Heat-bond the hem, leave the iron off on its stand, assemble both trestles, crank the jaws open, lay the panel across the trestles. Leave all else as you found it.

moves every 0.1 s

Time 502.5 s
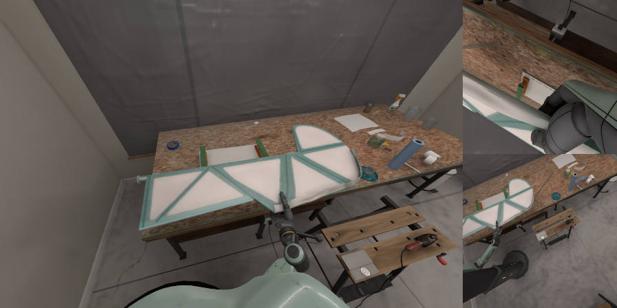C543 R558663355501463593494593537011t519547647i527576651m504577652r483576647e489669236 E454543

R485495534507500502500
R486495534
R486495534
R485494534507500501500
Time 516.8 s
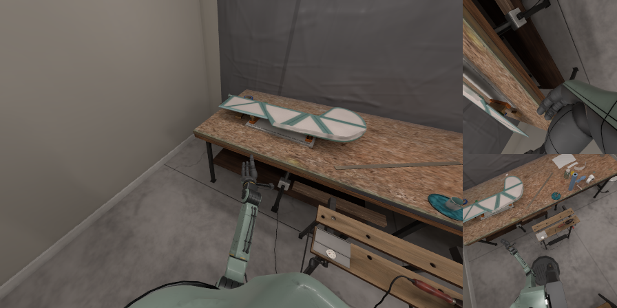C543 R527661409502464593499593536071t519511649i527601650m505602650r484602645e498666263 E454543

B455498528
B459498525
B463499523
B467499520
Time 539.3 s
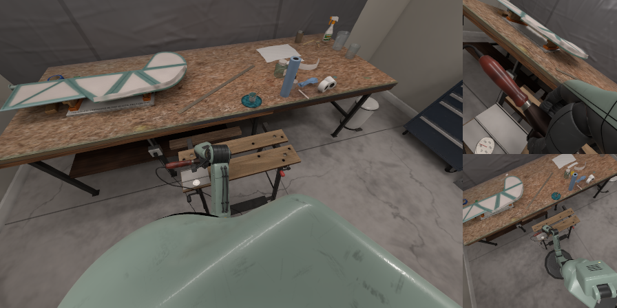C556 R462675355489599499452495587041t519533648i527588650m505598650r484595646e491663258 E455556

R478512494
R479513494
R479514495500500501500
R479514495
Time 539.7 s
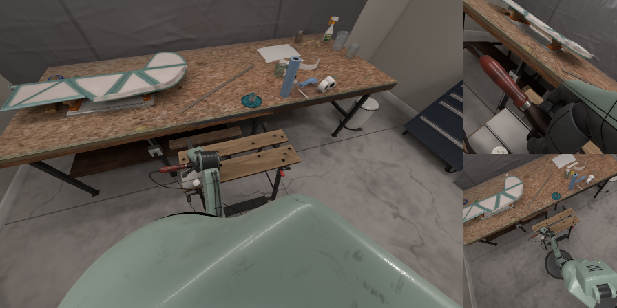C556 R452682353489599499452495588041t519533648i527588650m505598650r484595646e490664253 E455556

R480515495
R480515494
R480515494501501501500
R479515495
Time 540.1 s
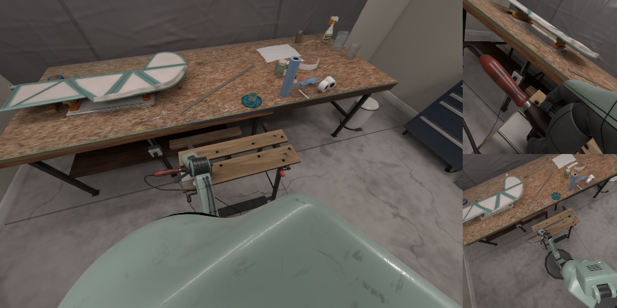C556 R443689350489599500453495588041t519533648i527588650m505598650r484595646e489664249 E455556

R479514495
R483512495
R488508496
R494504498
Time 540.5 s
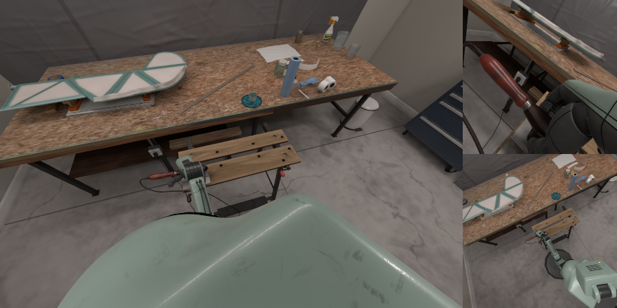C556 R436695349489599500453495588041t519533648i527588650m505598650r484595646e489664247 E455556

R498500499
hold
hold
R497504502499501499500
R495509503498502498500
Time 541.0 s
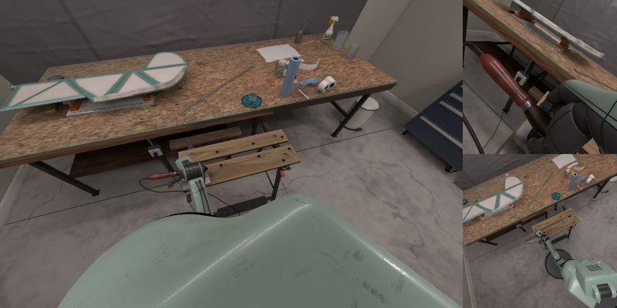C556 R436696349489599500453495588041t519533648i527588650m505598650r484595646e489664247 E455556

R495510503498502498500
R497509502498501498500
R499507501
R499506501
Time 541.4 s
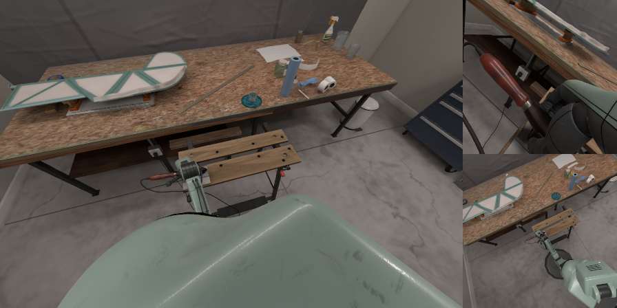C556 R434700350492600497455499589041t519533648i528588650m505599650r484595646e488664249 E455556

R500506501499500500500
R500505500
R500506500
hold
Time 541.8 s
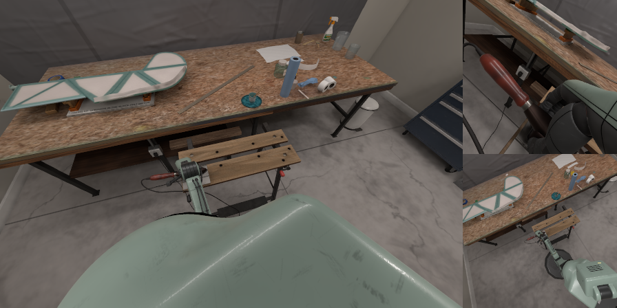C556 R434701351492600496455499589041t519533648i528588650m505598649r484595646e488664250 E455556

hold
hold
R500507500t500518495i499494499m501493499r500497500
Rt500502500i500499500m500499500r500499500
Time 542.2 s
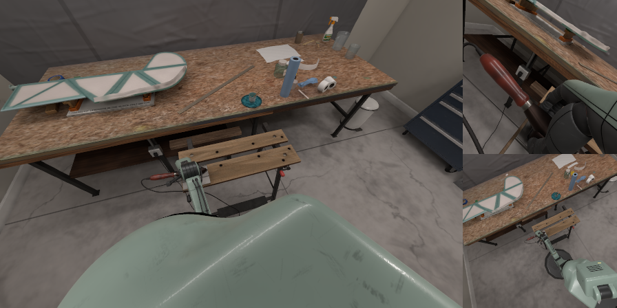C556 R434701351492600497455499589041t519533648i527588650m505598649r484595646e488664250 E455556

Rt500499500i500501500m500501500r500501500
hold
Rt500501499i500502500m500503501r500502500
Ri500502500r500502500
